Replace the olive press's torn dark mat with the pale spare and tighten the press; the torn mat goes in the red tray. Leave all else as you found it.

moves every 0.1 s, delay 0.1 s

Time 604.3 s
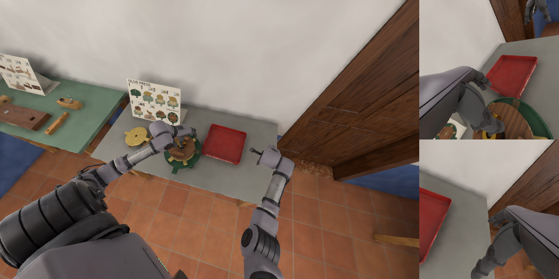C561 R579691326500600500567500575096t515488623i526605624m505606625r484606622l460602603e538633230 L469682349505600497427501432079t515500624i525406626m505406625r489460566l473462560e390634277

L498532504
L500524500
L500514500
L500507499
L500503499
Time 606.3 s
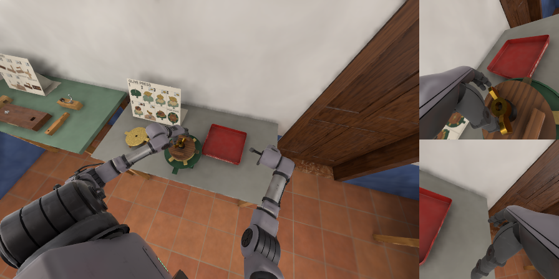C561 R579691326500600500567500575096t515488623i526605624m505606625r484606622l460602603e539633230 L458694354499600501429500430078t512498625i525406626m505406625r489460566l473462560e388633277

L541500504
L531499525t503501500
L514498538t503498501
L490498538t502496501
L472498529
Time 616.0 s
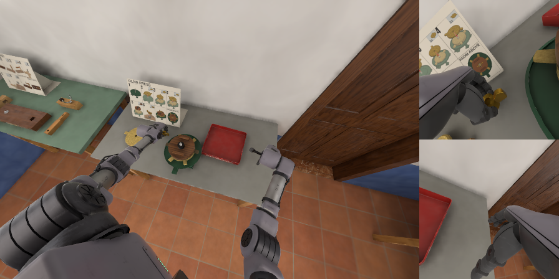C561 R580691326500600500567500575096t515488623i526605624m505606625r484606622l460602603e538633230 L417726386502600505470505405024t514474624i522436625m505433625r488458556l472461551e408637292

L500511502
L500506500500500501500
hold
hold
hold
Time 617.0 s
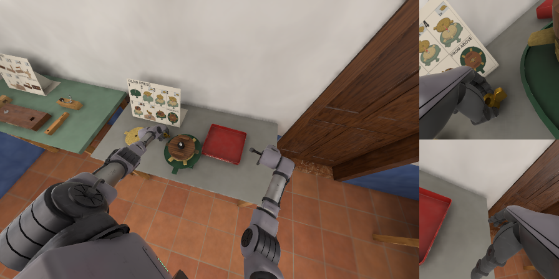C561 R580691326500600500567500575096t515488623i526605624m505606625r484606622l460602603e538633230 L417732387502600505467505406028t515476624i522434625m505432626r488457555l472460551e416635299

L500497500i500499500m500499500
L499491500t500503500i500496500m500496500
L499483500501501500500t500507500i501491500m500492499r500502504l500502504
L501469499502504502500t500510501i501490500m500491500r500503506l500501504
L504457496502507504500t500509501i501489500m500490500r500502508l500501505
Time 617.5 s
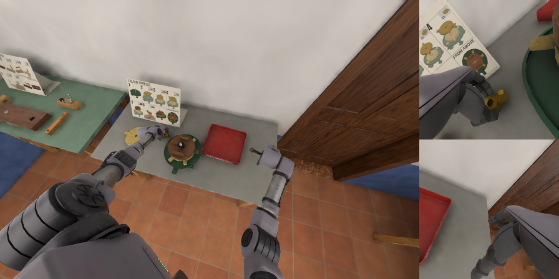C561 R580691326500600500567500575096t515488623i526605624m505606625r484606622l460602603e538633230 L417729387502600505467505406036t515479624i523429625m505427626r488458556l472460552e411636295

L511452489503511505500t500509500i501490500m500490500l500501504
L519452483504515506500t500506500i501492500r500500504l500501504
L528457474505517507500m500497500
L533464469505517508500
L536471465504517508500r500500501
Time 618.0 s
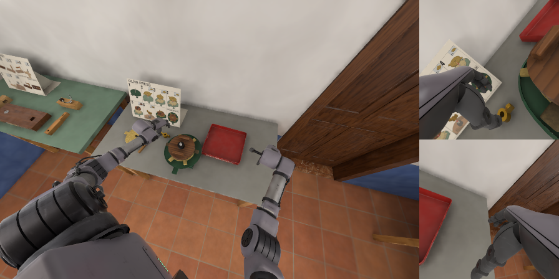C561 R579691326500600500567500575096t515488623i526605624m505606625r484606622l460602603e539633230 L424705380493599513447507416062t515492624i524415625m505414625r489460565l473462559e388629283

L538476463504517507500
L539483462504517507500
L540488460504517507500
L540493462504517507500
L535499466504515507500
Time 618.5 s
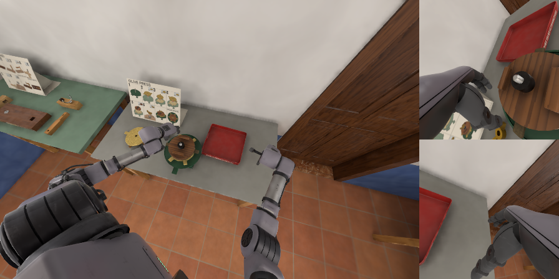C561 R580691326500600500567500575096t515488623i526605624m505606625r484606622l460602603e538633230 L444693361484596525423504436063t515492624i524414625m505414626r489460566l473462559e382628273

L526504476503511505500
L515507486501507503500
L506505495501504502500
L503503497
hold
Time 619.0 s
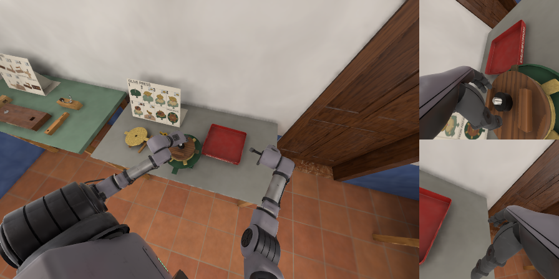C561 R579691326500600500567500575096t515488623i526605624m505606625r484606622l460602603e538633230 L455695350481593533413500451063t515492624i524414625m505414626r489460566l473462559e390638263

hold
hold
hold
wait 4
L500504500t500497500i500503500m500503500
L501509500t500495500i500505500m500505500
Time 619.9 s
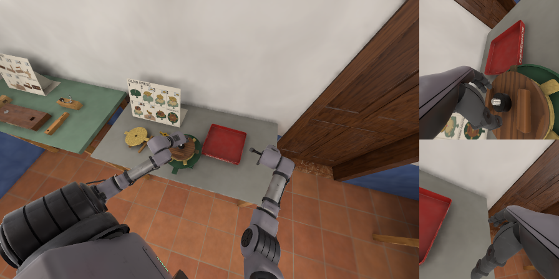C561 R579691326500600500567500575096t515488623i526605624m505606625r484606622l460602603e538633230 L455695350481593533413500451063t515492624i524415625m505414626r489460566l473462559e391639262

L501514499t500495500m500505500
L500516499499500500500t500496500i500505500m500505500
L500514500t500496500i500505500m500505500
L500510500t500496500i500505500m500506500
L500506500t500496500i500505500m500506500
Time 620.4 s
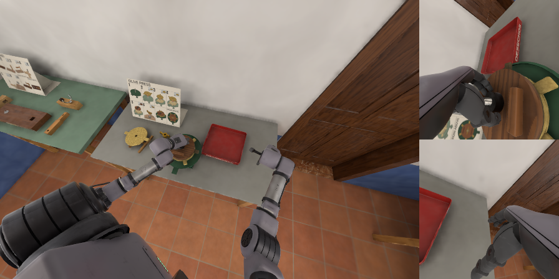C561 R579691326500600500567500575096t515488623i526605624m505606625r484606622l460602603e538633230 L456702349481593532413500451048t515485624i523423625m505422626r489460566l473462559e394642260

Lt500496500i500505500m500506500
Lt500496500i500505500m500506500
Lt500496500i500505500m500501500
Lt500499500i500501500m500502499
Lt501483496i499508498m500509496r500500499l500500499
Lt503468490i499516496m500517494r500500497l500500497
Lt503463486i498519494m500520492
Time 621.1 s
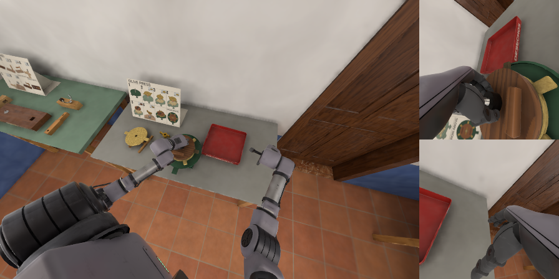C561 R580691326500600500567500575096t515488623i526605624m505606625r484606622l460602603e538633230 L455703349481593532413500451036t516479624i523429625m505429625r489460565l473462559e395642260

Lt502469490i499517496m500517494r500500497l500500498
Lt503464487i498520494m500521492r500500497l500500498
Lt503460484i498522493m500523491l500500498
L500499500t504458482i498523492m500524490r500500497l500500498
L500495500l500499498
L500488500r500499497l500499498
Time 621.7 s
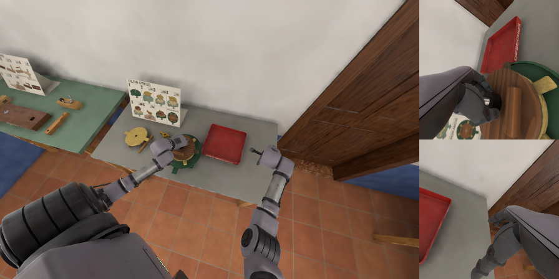C561 R580691326500600500567500575096t515488623i526605624m505606625r484606622l460602603e538633230 L455703349481593532413500450034t516478624i523430625m505429625r489460560l473462555e395642260

L500477501l500499498
L500470501
L500465501r500499498l500499498
L500466500
L500474501
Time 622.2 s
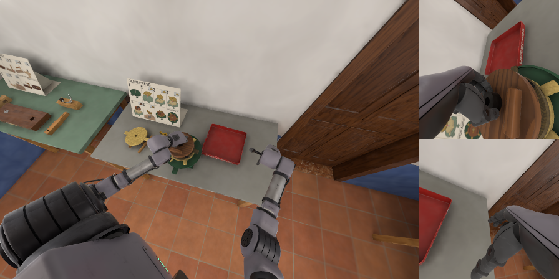C561 R580691326500600500567500575096t515488623i526605624m505606625r484606622l460602603e538633230 L455692349481593532413500451034t515478624i523430625m505429625r488458557l472460552e388637264

L501484500
L501491500
hold
hold
hold
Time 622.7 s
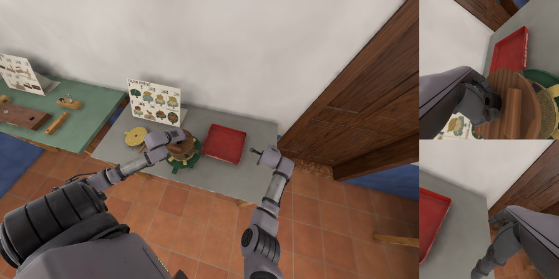C561 R580691326500600500567500575096t515488623i526605624m505606625r484606622l460602603e538633230 L455684349481593532413500451034t515478624i523430625m505429625r488458556l472460551e384632268

hold
hold
L500498501
L500498502
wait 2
L500499500
hold
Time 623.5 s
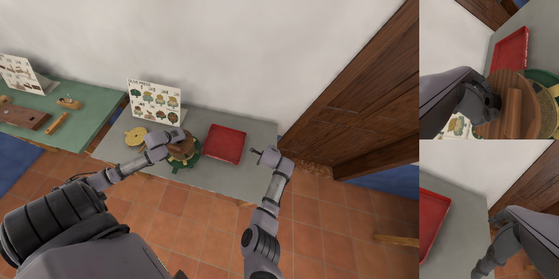C561 R580691326500600500567500575096t515488623i526605624m505606625r484606622l460602603e538633230 L455684350481593532413500451034t515478624i523430625m505429625r488458556l472460551e384632268

L502498498501501500500
L507495494501503500500
L516493487500505500500
L526491480499508500500
L534491473500511500500
L538493470500513500500
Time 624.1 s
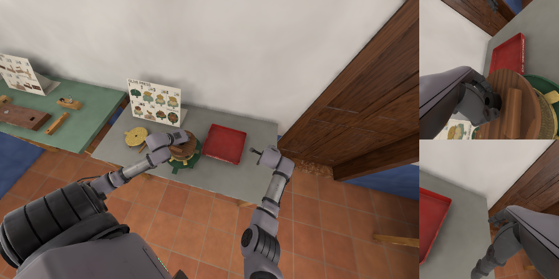C561 R579691326500600500567500575096t515488623i526605624m505606625r484606622l460602603e538633230 L462682345484593533410500457034t515478624i523430625m505429625r488458556l472460551e388637264

L540497468500514500500
L541501468499514500500
L541508467499514500500
L538515470500514500500
L535522473500514500500
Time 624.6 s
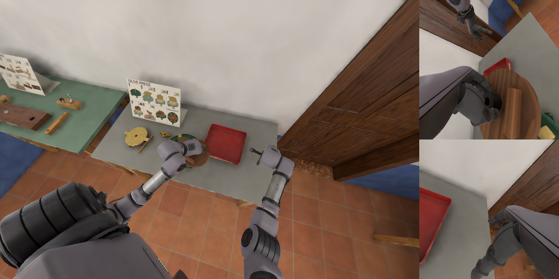C561 R580691326500600500567500575096t515488623i526605624m505606625r484606622l460602603e538633230 L483682328492593536402499481034t515478624i523430625m505429625r488458556l472460551e414651246

L532530475499514500500
L527537479499514500500
L520543484500514500500
L515547487500514500500
L510548491500513500500
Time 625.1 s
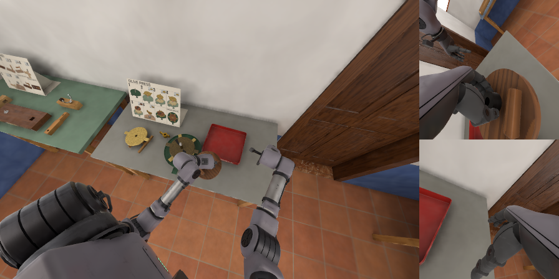C561 R580691326500600500567500575096t515488623i526605624m505606625r484606622l460602603e538633230 L498700316501593537400499506034t515478624i523430625m505429625r488458556l472460551e432654234

L506547495500512500500
L502543498500511500500
L500536500500508500500
L499523501
L499513500
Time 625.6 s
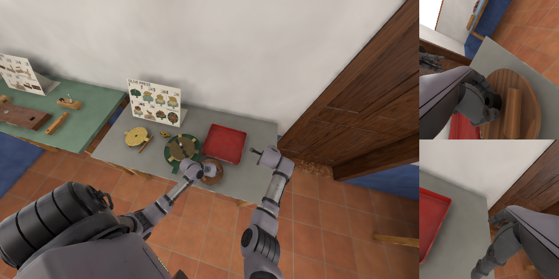C561 R579691326500600500567500575096t515488623i526605624m505606625r484606622l460602603e538633230 L502724313508593536403499526034t515478624i523430625m505429625r488458556l472460551e434655240

hold
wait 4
L500500501t502477494i499511497m500512496
L500499501t499500500i500501500m500501500
Lt500501500i500499500m500499500
hold
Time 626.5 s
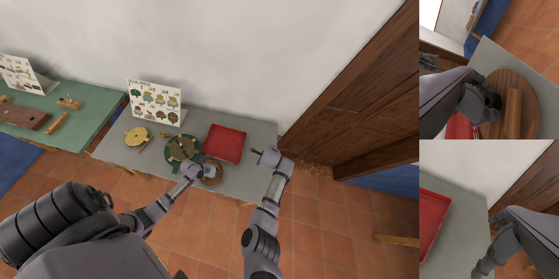C561 R580691326500600500567500575096t515488623i526605624m505606625r484606622l460602603e538633230 L502727313509593536404499526036t515480625i523430625m505429626r488458556l472460551e434655242

L500499500t500499500i500499500m500499500
L500497500t500500499i500499500
L500491500t500504500i500495500m500496500r500500501
L499485501499498499500t500506499i501493500m500494499r500501505l500501504
L498483503498492499500t500504500r500501505l501503505
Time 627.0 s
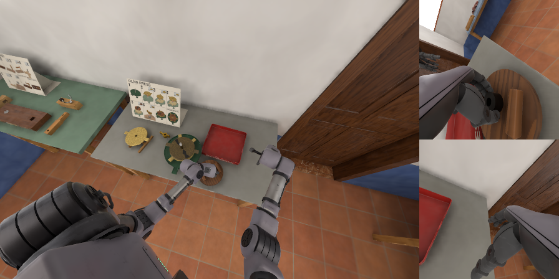C561 R580691326500600500567500575096t515488623i526605624m505606625r484606622l460602603e538633230 L502726313509593536404499527041t515482624i523426625m505426626r488458556l472460551e434655241

L497483505498486499500t500501500i500499500m500499500r500501505l501502506
L495484507497483498500t500498500r500501505l500501505
L493486510497481498500r500501505
L492489512497481498500t500498500i500501500l500500502
L493490512497481498500
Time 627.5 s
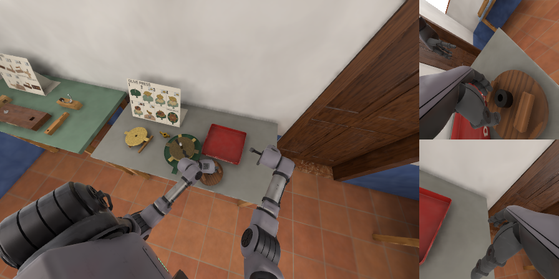C561 R579691326500600500567500575096t515488623i526605624m505606625r484606622l460602603e538633230 L499717316503594533400502502047t515485624i523422625m505423625r489460564l473463559e432654238

L492491513497481498500
L491491513498481498500
L491491513498481498500
L491491514497481498500
L491491515497481498500
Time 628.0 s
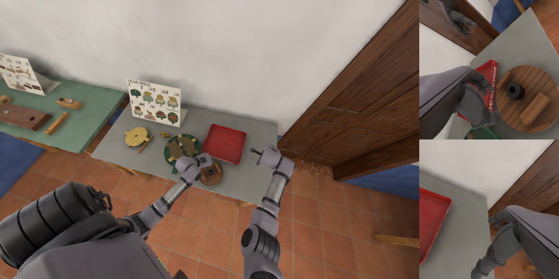C561 R579691326500600500567500575096t515488623i526605624m505606625r484606622l460602603e538633230 L495712323496596527405505468046t515484624i523423625m505423625r489460566l473463559e431654237

L490492515497481499500
L490493514497481499500
L490494514498481498500
L490494515498481498500
L490494515497481498500
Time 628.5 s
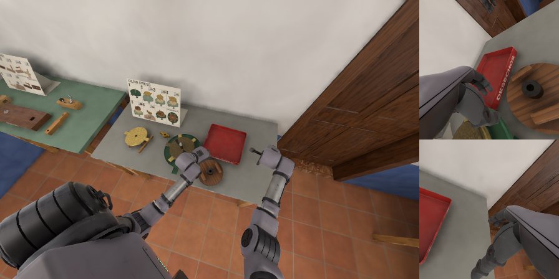C561 R580691326500600500567500575096t515488623i526605624m505606625r484606622l460602603e538633230 L489708330491598519422506437046t515484624i523423625m505423625r489460566l473463559e431654239

L490493515497480498500
L490494515497481499500
L490496515497481499500
L490496516497481498500
L490499514497482498500
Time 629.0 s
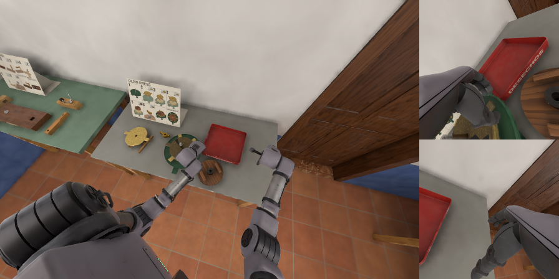C561 R580691326500600500567500575096t515488623i526605624m505606625r484606622l460602603e538633230 L484705338490599510449503414046t515484624i523423625m505423625r489460566l473463559e432655245

L491500512498484499500
L494501508499488500500
L497501505499493500500
L499502502499497500500
L499501501500498500500
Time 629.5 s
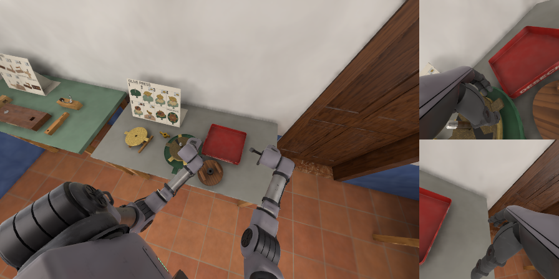C561 R580691326500600500567500575096t515488623i526605624m505606625r484606622l460602603e538633230 L480705343490599504472501404046t515484624i523423625m505423625r489460566l473463559e433655250

L500501500
L500500500500500500500
L500500500
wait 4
L500500499
hold
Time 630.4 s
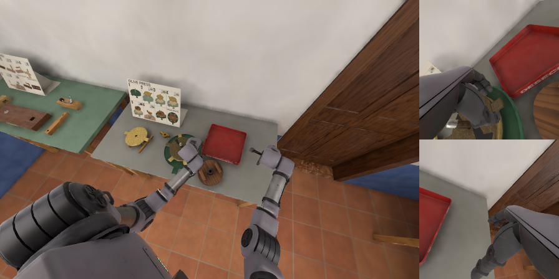C561 R580691326500600500567500575096t515488623i526605624m505606625r484606622l460602603e538633230 L480706343490599503473501404046t515484624i523423625m505423625r489460566l473463559e433655251

hold
hold
L500508500t500497500i500503500m500504500
L500515500t500496500i500505500m500505500
L500518500t500496500m500505500
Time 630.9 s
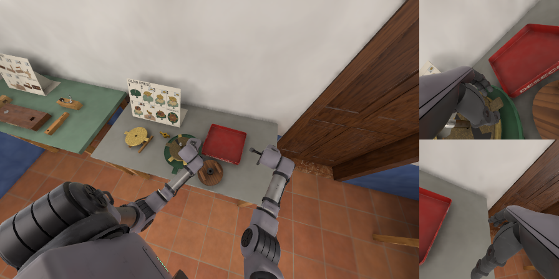C561 R580691326500600500567500575096t515488623i526605624m505606625r484606622l460602603e538633230 L480708343490599503473500404043t515482624i523424625m505425626r489460566l473463559e434655250

L501516500t500496500i500505500m500505500
L501510500i500505500m500505500
L500503500t500497500i500505500m500505500
Lt500497500i500505500m500505500
Lt500496500i500505500m500505500
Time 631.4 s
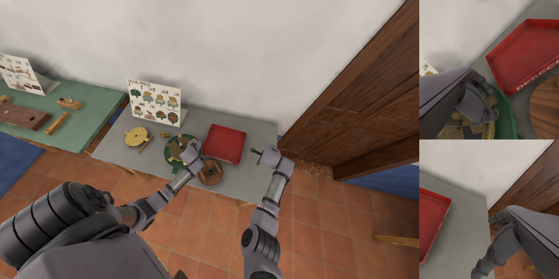C561 R579691326500600500567500575096t515488623i526605624m505606625r484606622l460602603e538633230 L480713343490599503473500404030t515477624i522432625m505433626r489460566l473463559e434655251

Li500505500m500506500
Lt500496500i500505500m500500499
Lt500496500i500505500
Lt500499500i500501500m500502500
Lt501484495i499508497m500510497r500500499l500500499
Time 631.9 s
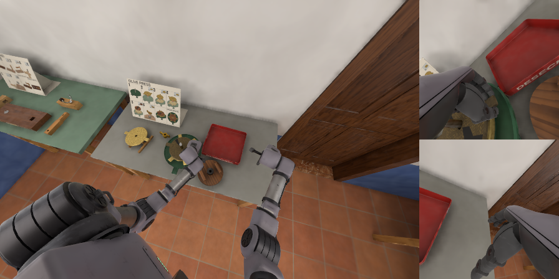C561 R580691326500600500567500575096t515488623i526605624m505606625r484606622l460602603e538633230 L480713343490599503473501404022t515474625i522438626m505436625r489460566l473463559e434655251

Lt503468488i499516494m500517493r500500497l500500497
Lt505458479i498522490m500521489
L500500500t505459480r500500497l500500497
Lt506459480i498523490m500522489r500500497l500500498
Ll500500498
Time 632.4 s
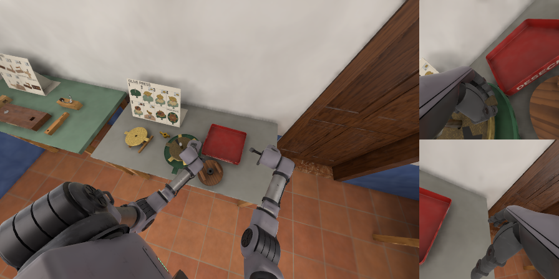C561 R580691326500600500567500575096t515488623i526605624m505606625r484606622l460602603e538633230 L480713343490599503473501404018t514471624i522439625m505439625r489460562l473463556e434655251

Lr500500497l500499498
hold
L500496500500500503500i498522490r500499497l500499498
L501491499501500505500
L502483500502500507500
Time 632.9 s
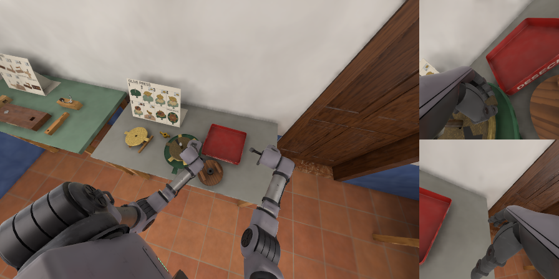C561 R579691326500600500567500575096t515488623i526605624m505606625r484606622l460602603e538633230 L480712343488599504473500404018t514471624i522439625m505439625r488459558l473461553e435655250

L502476500502500508500r500499499l500499499
L501466500501500506500
L500458500
L500454500500502501500r500499499l500499499
L504455500500505501500
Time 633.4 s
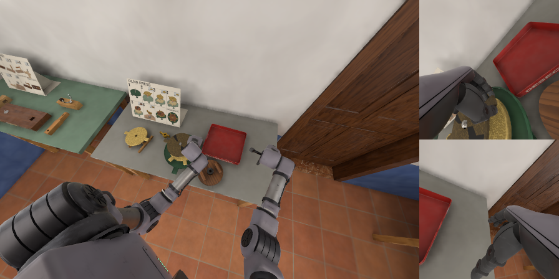C561 R579691326500600500567500575096t515488623i526605624m505606625r484606622l460602603e538633230 L480696343479598506473500404017t514472624i522439625m505439626r488458557l472460551e439655249

L516466501500510501500
L528478503500516501500
L536496503500518501500
L539510503500519500500
L540519503500519500500
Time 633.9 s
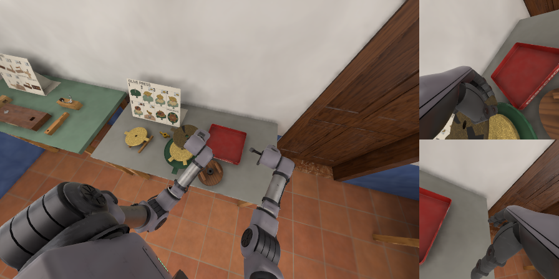C561 R579691326500600500567500575096t515488623i526605624m505606625r484606622l460602603e538633230 L492685344480597511450500413017t514472624i522439625m505439626r488457556l472460551e446655252

L539522503500520500500
L538524503500519500500
L536525503500519499500
L536527503500520499500
L534528503501520499500
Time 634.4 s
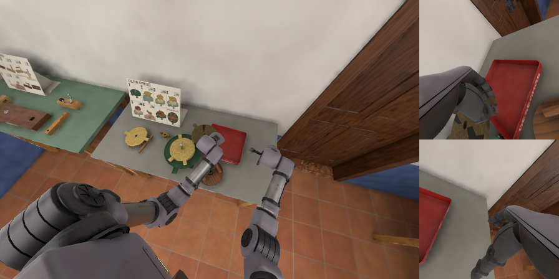C561 R580691326500600500567500575096t515488623i526605624m505606625r484606622l460602603e538633230 L513697346485598516423499436017t514472624i522439625m505439626r488457556l472460551e456653256

L533529503501519499500
L532530503500519500500
L530529503500518500500
L525527503501516499500
L518522502501512499500
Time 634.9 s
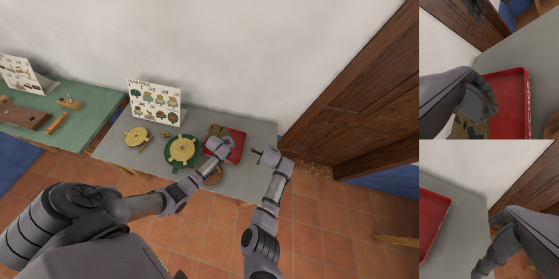C561 R580691326500600500567500575096t515488623i526605624m505606625r484606622l460602603e538633230 L530712347492598520406499465017t514472624i522439625m505439626r488457556l472460551e465649265

L510515501500508500500t507459479i498522491m500522487
L505508500
hold
hold
hold
